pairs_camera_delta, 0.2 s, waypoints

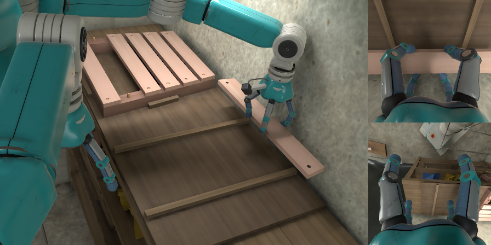R -176 73 615, -10 79 61, 28 -56 78, 126, tips 0 -73 123, 72 0 123, 0 72 123, -72 0 123. L 209 -9 1032, -11 78 61, -93 -29 20, 71, tips 0 45 123, 44 0 123, 0 -39 123, -39 0 123. Base. Camera 1508, 9 -79 -60

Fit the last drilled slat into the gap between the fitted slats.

R: position x=+0 y=+0 z=+0 rotation rx=+0.0 ry=+0.0 rz=+0.0 | L: position x=-8 y=-6 z=+4 grip=-15 thumb thumb_x=+0 thumb_y=-22 thumb_z=-5 index index_x=-35 index_y=+0 index_z=-11 middle middle_x=+2 middle_y=+33 middle_z=-12 ring ring_x=+33 ring_y=+0 ring_z=-13 | base forward=+0 left=+0 turn_left=+0.0
